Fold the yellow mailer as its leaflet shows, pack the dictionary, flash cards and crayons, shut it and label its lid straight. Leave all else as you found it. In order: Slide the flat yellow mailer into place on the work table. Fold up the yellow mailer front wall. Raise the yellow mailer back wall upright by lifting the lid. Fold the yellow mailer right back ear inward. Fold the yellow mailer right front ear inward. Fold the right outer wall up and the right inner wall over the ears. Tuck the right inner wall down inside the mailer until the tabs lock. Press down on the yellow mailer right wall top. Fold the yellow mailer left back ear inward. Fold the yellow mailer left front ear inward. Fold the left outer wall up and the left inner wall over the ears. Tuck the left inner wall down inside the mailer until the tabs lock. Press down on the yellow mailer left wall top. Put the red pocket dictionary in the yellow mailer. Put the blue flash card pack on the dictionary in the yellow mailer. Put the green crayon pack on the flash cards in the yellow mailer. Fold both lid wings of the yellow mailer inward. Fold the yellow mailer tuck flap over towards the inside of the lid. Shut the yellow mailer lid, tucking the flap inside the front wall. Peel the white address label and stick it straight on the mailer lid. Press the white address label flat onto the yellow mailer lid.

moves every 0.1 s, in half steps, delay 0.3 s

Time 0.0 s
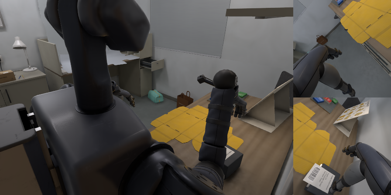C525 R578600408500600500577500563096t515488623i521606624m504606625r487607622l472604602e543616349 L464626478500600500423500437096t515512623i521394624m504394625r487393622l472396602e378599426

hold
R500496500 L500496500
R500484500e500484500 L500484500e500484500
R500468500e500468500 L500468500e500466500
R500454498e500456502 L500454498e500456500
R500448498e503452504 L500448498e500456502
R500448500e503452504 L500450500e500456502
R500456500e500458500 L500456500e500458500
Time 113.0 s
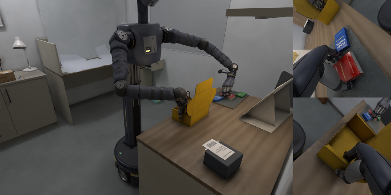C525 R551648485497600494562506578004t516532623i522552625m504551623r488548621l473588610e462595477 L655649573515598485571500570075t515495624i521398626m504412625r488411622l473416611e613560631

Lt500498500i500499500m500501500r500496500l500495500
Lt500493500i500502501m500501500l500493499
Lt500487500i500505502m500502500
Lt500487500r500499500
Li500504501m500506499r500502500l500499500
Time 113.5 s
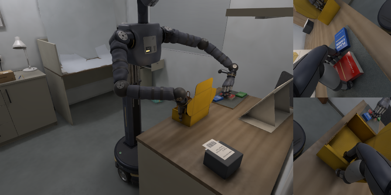C525 R551648485497600494562506578004t516532623i522552625m504551623r488548621l473588610e462595477 L655649573515598485571500570072t516493624i521399626m504413625r488411622l472409609e613560631

Li500502501m500509499
Lt499492499
L502496498t499491499m501510499r500502500
L502470498
L495444495502502502500r500502500
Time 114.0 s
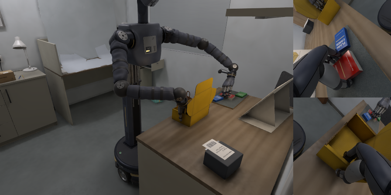C525 R551648485497600494562506578004t516532623i522552625m504551623r488548621l473588610e462595477 L655649573515598485571500570066t516490625i521405627m504411626r488411622l473410609e613560631

L470434479505502505500
L440440459510500509500
Rt501519494i498489495 L422452446512500512500
L415464443514500514500
L411474442512500512500
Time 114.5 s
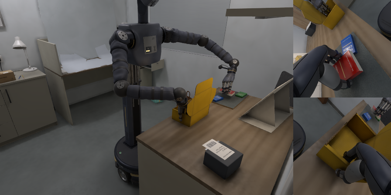C525 R551648485497600494562506578004t516532623i522552625m504551623r488548621l473588610e462595477 L646636568510599490572500570066t516490625i521407628m504412626r488412622l473409609e614552637

L409478440508502509500
L409484440503502504500e504482487
L409488440498502498500t498490500e504482487
L407492441493502495500e504490485
L405496441488502492500e504490485
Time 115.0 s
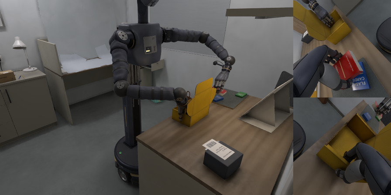C525 R551648485497600494562506578004t516532624i521552625m504551623r488548621l473588610e462595477 L624630554503600497573500569066t516490625i521407628m504412626r488412622l473409609e615547634

L407500441488502492500
L410500438490502491500
L413498431493502493500
L416498425493502497500
L422498422496500499500
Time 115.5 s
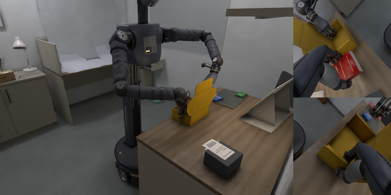C525 R551648485497600494562506578004t516532624i521552625m504551623r488548621l473588610e462595477 L600629538511599489574500568066t515490625i521407628m504412626r488412622l473409609e616543627

L424498420498500498500
L425498417498500498500
L428504421498500498500e475472389
L440520433e471486401
L457540450e476520429
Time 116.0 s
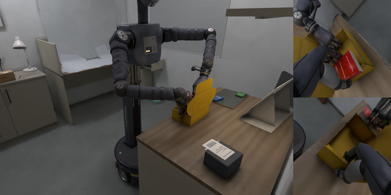C525 R551648485497600494562506578004t516532624i521552625m504551623r488548621l473588610e462595477 L578628517513598486574500567066t515490625i521407628m504412626r488412622l473409609e615538601

L481562471e486558466
L498572488498500500500e496582499
L505570495
L506560497
L503544495
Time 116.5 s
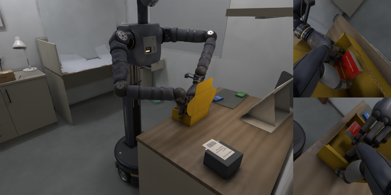C525 R551648485497600494562506578004t516532624i521552625m504551623r488548621l473588610e463595477 L569642506514598485574500567066t515490625i521407628m504412626r488412622l473409609e610547585

L502532498
L502516500
L502506500
hold
hold
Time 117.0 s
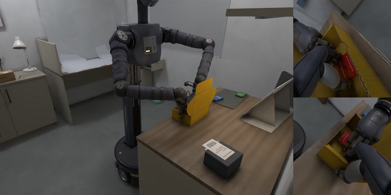C525 R551648485497600494562506578004t516532624i521552625m504551623r488548621l473588610e462595477 L569651506514598484574500567066t515490625i521407628m504412626r488412622l473409609e609556585

Lt499492499i500499500m500507499r500501500
Lt500497500m500502500
Lt500501500m500499500r500499500l500499500
Lt500502500i500499500m500498500r500497500l500498499
Lt500503500i500499500m500497500r500496500l500497499
Lt500504500m500496500r500495500l500495498
Lt500511500i500494499m500492500r500491500l499493497
Rt500519494 Lt500510500i500492498r500493500l499494497
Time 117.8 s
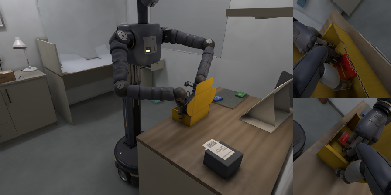C525 R551648485497600494562506578004t516532624i521552625m504551623r488548621l473588610e462595477 L569651506514598484574500567070t515492625i521406627m504410626r488410622l473410609e609556585

Lt500508500i500492498
Li500496499
L500496498502500500500i501500500
L500474500507500505500i500503500
L498444500512498510500i500504500
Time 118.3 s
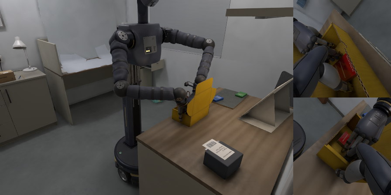C525 R551648485497600494562506578004t516532624i521552625m504551623r488548621l473588610e462595477 L569651506514598484574500567089t515504625i521398625m504402626r488402622l473405607e609556585

L498418502517498515500
L503408508519496519500
L527426530513494516500
L554454554506492511500
L571480571501490508500
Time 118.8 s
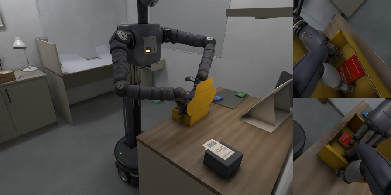C525 R551648485497600494562506578004t516532624i521552625m504551623r488548621l473588610e462595477 L569635507504600496573500568087t515504625i521402626m504402626r488402622l473405607e612549589

L575492575497490507500
L575498575497490505500
L577498572495488505500
L581498570489480506500
L584498563479466506500
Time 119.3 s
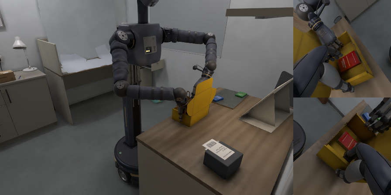C525 R551648485497600494562506578004t516532624i521552625m504551623r488548621l473588610e462595477 L586628525497600496567505574087t515504625i521402626m504402626r488402622l473405607e617548614

L581500547463450508500
L572502530455442508500
L556504519462450504500e468530576
L536504508474464504500e475526547
L527504502480472503500e477532534
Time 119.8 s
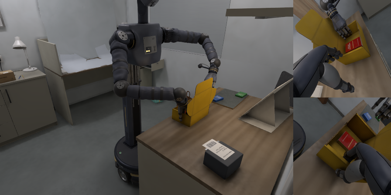C525 R551648485497600494562506578004t516532624i521552625m504551623r488548621l473588610e462595477 L604627539496596473541527587087t515504625i521402626m504402626r488401622l473405607e611554645

L525504502482474503500
L523502504482476501500
L523502504480476501500
L523502502480474503500
L525504504480472503500
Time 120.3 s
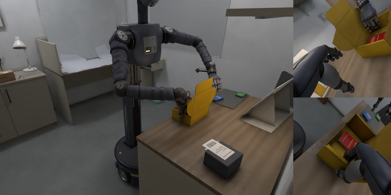C525 R551648485497600494562506578004t516532624i521552625m504551623r488548621l473588610e462595477 L615627541506587450510549587087t515504625i521402626m504402626r488401622l473404607e604563656

L525502504480474501500e441572522
L525504506480474501500e438572517
L529502505480466503500
L534504507485446509500
L538504510494430513500
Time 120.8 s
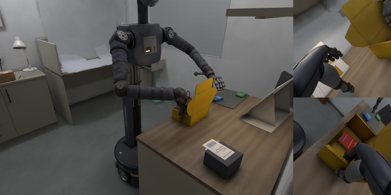C525 R551648485497600494562506578004t516532624i521552625m504551623r488548621l473588610e462595477 L621627542517576438489564576087t515504625i521402626m504402626r488401622l473404607e589582662

L533502515511422518500
L527502516527424526500e404594411
L521504519540440534500e474552415
L516506524547466537500e541508442
L507510529546508535500e589458501
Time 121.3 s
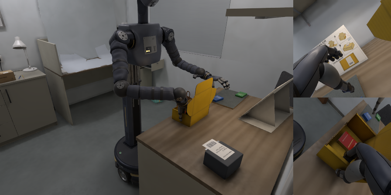C525 R551648485497600494562506578004t516532624i521552625m504551623r488548621l473588610e463595477 L630629547539582458440557556087t515504625i521402626m504402626r488401622l473404606e560610652

L497516533540544534500e609422543
L495524533534558533500e601412548
L494532527527554530500
L497540517517534519500
L501544506507514507500
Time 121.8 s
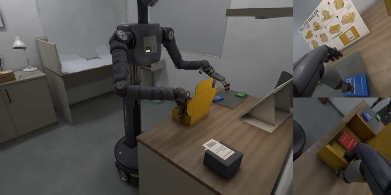C525 R551648485497600494562507578004t516532624i521552625m504551623r488548621l473588610e462595477 L630634557509599493438511577087t515504625i521402626m504402626r488401622l473404606e579600652

L500532500
hold
L502502498
hold
L501502496t500499500i500503500m500502500r500503500l500504502
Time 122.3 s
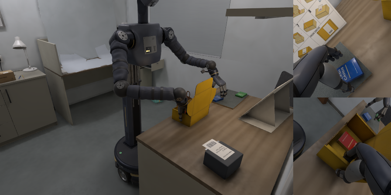C525 R551648485497600494562506578004t516532624i521552625m504551623r488548621l473588610e462595477 L629642560500600500450500587087t515504625i521402626m504402626r488401622l473403606e584596653

L503512495500498502500t500497500i500504500m500504500r500505500l500505502
L507522495i500504500r500505500l500505502
L505528495i500504500m500504500r500505500l500505501
L501530496t500498500i500504500m500504500r500505500l500505501
L500526498t500498500i500504500m500504500r500505500l499503500
L502518500i500504500m500505500r500505500l499500499
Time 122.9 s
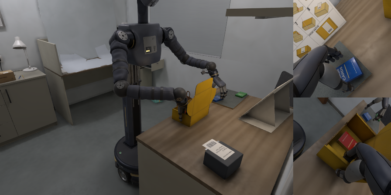C525 R551648485497600494562506578004t516532624i521552625m504551623r488548621l473588610e462595477 L630646559499600500449500586080t515501625i521407626m504406626r488407622l473411609e583597651

L502510500t499498500i500504500m500505500r500505500l499498498
Li500504500m500505500r500505500l499497498
Rt500519493m500498500r500499500 Lt500498500i500504500m500505500r500505500
Li500504500m500505500r500505500l499502499
Li500504500m500505500r500505500l500505500
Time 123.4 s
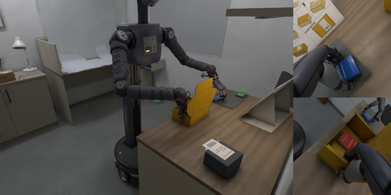C525 R551648485497600494562506578004t516532624i521552625m504551623r488548621l473588610e462595477 L630650559500600500449500586071t515499625i521413626m504412626r488414622l473416610e582598651

Lt500499500i500504500m500505500r500505500l500506500
Li500505500m500506500r500505500l500506500
Lt500498500i500505500m500506500r500505500l500506500
Li500505500m500506500r500505500l500506500
Li500505500m500506500r500505500l500506500
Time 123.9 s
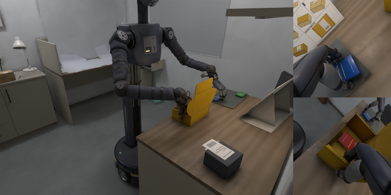C525 R551648485497600494562506578004t516533624i521552625m504551624r488548622l473588610e462595477 L630650559500600500449500586062t515497625i521419626m504420626r488422622l473421609e582598651

Li500505500m500506500r500505500l500505500
Lt500503499i500506499m500500499r500505500l500505500
Li500506500r499500500l500505500
Lt500498500i500501500m500502499r500501500l500502500
Lt500490501i500501500m500505500r500501500
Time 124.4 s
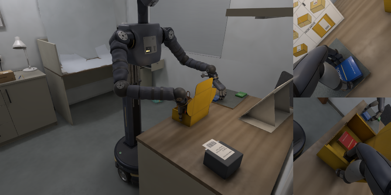C525 R551648485497600494562506578004t516533624i521552625m504551624r488549622l473588610e462595477 L630650559500600500449500586056t515497625i521426626m504427626r488428622l473429609e582598651

Lt500484501i500503499m500506499
Li500505498r500502499
L500492498t500486500i500507499m500505499r500503499l500501500
L500466498
Ri499489496m500497498r500498499 L495440493500508500500r500502500
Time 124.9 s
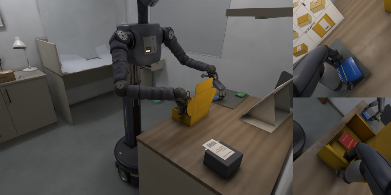C525 R551648485497600494562506578004t516533624i521552625m504551624r488549622l473588610e462595477 L630650559500600500449500586054t516497625i521427625m504428625r487429622l473432609e582598651

L477430482500530500500t499487500
L456436469500554500500
L445452463500566500500
L440466459500572500500
L438474456500574502500
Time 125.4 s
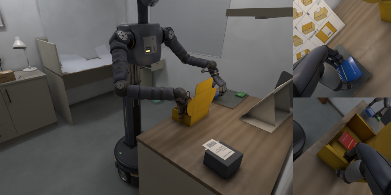C525 R551648485497600494562506578004t516533624i521552625m504551623r487548622l472588610e462595477 L626637557500600500462500593053t516497625i521428626m504429626r487429622l473433609e588592652

L435482454500574502500
L431490451498572502500
L428494447498570502500
L423496438500564500500
L419498430500552500500
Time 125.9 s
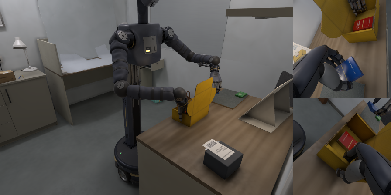C525 R551649485497600494562506578004t516533623i521553625m504551623r487548622l472588610e462595477 L610629546500600500528500596053t516497625i521428626m504429626r487429622l473433609e595591640

L420500422500536500500
L424500420500520500500
L425498417500512500500
L428500419500510500500
L430504421500508500500
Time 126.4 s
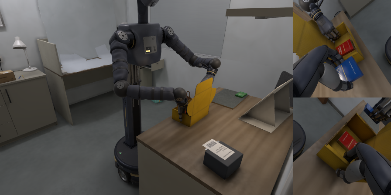C525 R551648485497600494562506578004t516533623i521553625m504551623r487548622l472588610e462595477 L589629528500600500569500573053t516497625i521428626m504429626r487429622l473433609e596595617

L437516429500506500500
L461542452498504500500
L485562474t498486500m500506498r501503499
L500568490
L503558495
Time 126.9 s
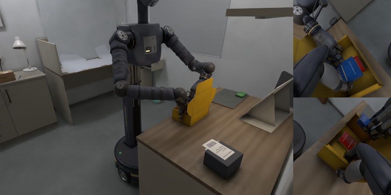C525 R551648485497600495562506578004t516533623i521553626m504551623r487549622l472588610e463595477 L570633507500600500574500567053t516497625i521428626m504429626r487429622l473433609e589598598

L502544498500500500500
L502528498
Rt500518494i499488495 L502514500
hold
hold
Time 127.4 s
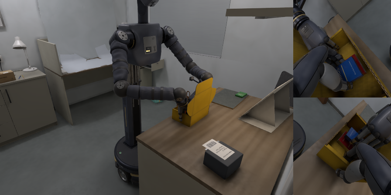C525 R551648485497600494562506578004t516533623i521553626m504551623r487549622l472588610e462595477 L570645506500600500574500567053t515497625i521428626m504429625r488429622l473433609e586602598

hold
L500502498t499491500i500504499m500504499r500501500
Lt500498500i500501500m500501500
Lt500501500i500499500m500499500r500499500l500499500
Lt500502500i500497500m500497500r500497500l500497500
Lt500503500i500496500m500496500r500496500l500496500
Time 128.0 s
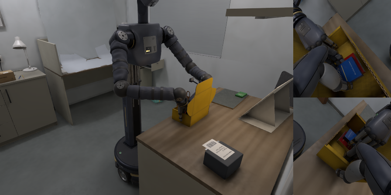C525 R551649485497600494562506578004t515533624i521553625m504551623r487549622l472588610e462595477 L570647506500600500574500567054t515498625i521428626m504429625r488429622l473433609e585602598

Lt500505500i500493500m500493500r500493500l500492500
Lt500512499i500478500m500479501r500482501l499479500
Lt500510499i500479500m500479500r500482501l499476498
Lt500505499m500483499r500482500l500482497
Lt500498501r500490499l501491496
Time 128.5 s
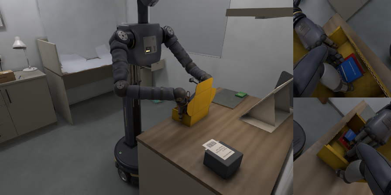C525 R551649485497600494562506578004t515533624i521552625m504551623r487548622l472588610e462595477 L570647506500600500574500567080t515508624i521412626m504414626r488416623l472416610e585602598

L500492498t500495501
L498466500500498500500t500494501m500497500
L499440504500496500500l499497499
L505420515500494500500m500497500
L519422529500492500500m500499500
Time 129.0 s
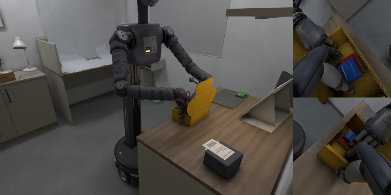C525 R551648485497600495562506578004t515533624i521552625m504551623r487549622l472588610e462595477 L570642506500600499574500567087t515505625i521403626m504403626r488402622l473405607e586601598

L547450551502490502500m500501500
L568482568502488502500
L576496576500488500500e518492580
L575498575500490500500
L575498573502488500500
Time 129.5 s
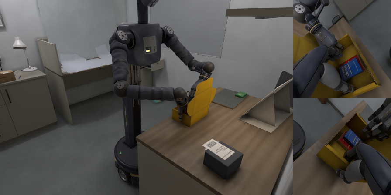C525 R551649485497600495562506578004t515533624i521552625m504551623r487548622l472588610e462595477 L578629517500600500568500573086t515504625i521403626m504402626r488402622l472402606e593597609

L579498570502486500500
L584498565500478502500
L591498556500470502500
L595500547502464500500
L596500543502458500500
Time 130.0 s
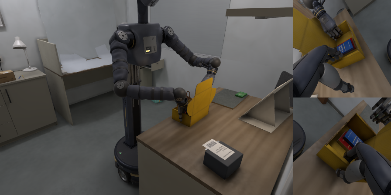C525 R551649485497600495562506578004t515533624i521552625m504551623r487548622l472588610e462595477 L599628537499600499558501582086t515504625i521403626m504403626r488402622l472402606e596593630

Rt499518494r501497499 L596500541502456500500
L598500540500456500500
L598502540500456500500
L598504540502456498500
L598506540502456498500
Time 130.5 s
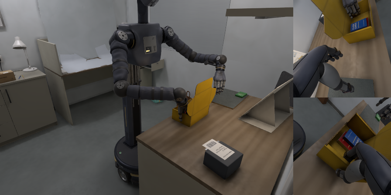C525 R551649485497600494562506578004t515533624i521552625m504551623r488548622l472588610e462595477 L625627549499600499523501597086t515504625i521403626m504403626r488402622l472402606e597588641

L598508540500456500500
L598512540500456500500
L598512538500456500500
L596516539502456500500
L596516539502456498500
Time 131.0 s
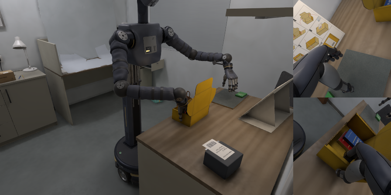C525 R551649485497600494562506578004t515533624i521552625m504551623r488548622l473588610e462595477 L654629562499600499478500598086t515504625i521403626m504403626r488402622l472402606e598585645

L598516538502456498500
L594518539500458500500
L583526533500462500500
L563534524502470498500
L534544510502484498500
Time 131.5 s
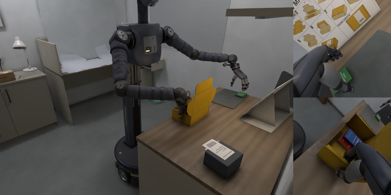C525 R551649485497600494562506578004t515532624i521552625m504551623r488548622l473588610e462595477 L679634574499600499442500581086t515504625i521403626m504403626r488402622l472402606e601584639

L511544502
L502526498
hold
hold
L502512498m500501500r500501500l500501501
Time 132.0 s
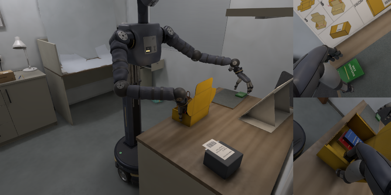C525 R551649485497600494562506578004t515533624i521552625m504551623r488548622l473588610e462595477 L685642576499600499433500575086t515504625i521403626m504403626r488402622l472402606e602585632

Rt500517494r500497498 L504524499t500496500i500504500m500505500r500504500l500504502
L504530499500502500500
L502528500m500505500r500504500
L500524498t500497500i500503500m500505500r500504500l500504502
L500516498t500497500i500503500m500505500r500504500l500504502
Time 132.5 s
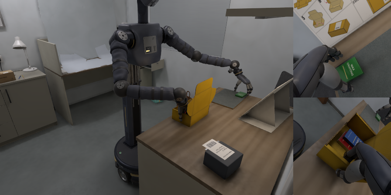C525 R551649485497600494562506578004t515532624i521552625m504551623r487548621l472588610e462595477 L686646577500600499434500575080t515501625i521406626m504406626r488405622l472405607e602586630

L500508498t500497500i500503500m500505500r500504500l500504501
Lt500497500i500503500m500505500r500504500l500506501
Lt500497500i500503500m500505500r500504500l500504500
Lt500497500i500503500m500505500r500504500l500501499
Lt500497500i500503500m500505500r500505500l499498498
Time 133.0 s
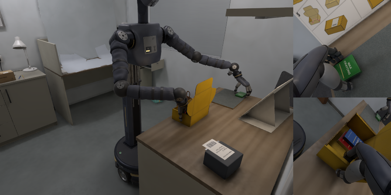C525 R551649485497600494562506578004t515532623i521552625m504551623r487548621l472588610e463595477 L686650576500600499434500575069t515496625i521411626m504414626r488412622l473415610e601587629

Lt500497500i500504500m500505500r500505500l499497498
Lt500497500m500505500r500505500
Lt500497500i500504500m500505500r500505500l500502499
Lt500496500i500504500m500505500r500505500l500505500
Li501504500m500502500r500505500l500506500
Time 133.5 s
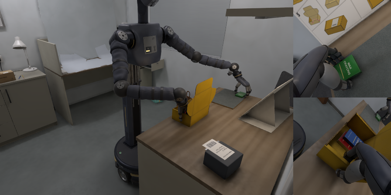C525 R551649485497600494562506578004t515532623i521552625m504551623r487548621l472588610e463595477 L686650576500600499434500575060t515493625i521415626m504421626r488418622l473415609e601587629

Lt500501500i501504500m500500499r500505500l500506500
Li500505500r500505500l500505500
Li500505500r500501500l500505500
Li500506500l500505500
Li500506500l500505500
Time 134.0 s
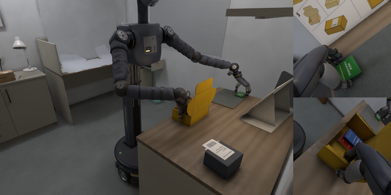C525 R551649485497600494562506578004t515532623i521552625m504551623r487548621l472588610e463595477 L686650576500600499434500575056t516493625i521421626m504423625r488425622l473423609e601587629

Lt500497500i500502500r500501500l500501500
Lt500491500i500503499m500501500
Lt500485499i500505499m500503500r500502499
Li499506499r500502499
Lt500485499i499509499m500504500r500503499l500501500
Li499510498m500505499r500502500l500502500
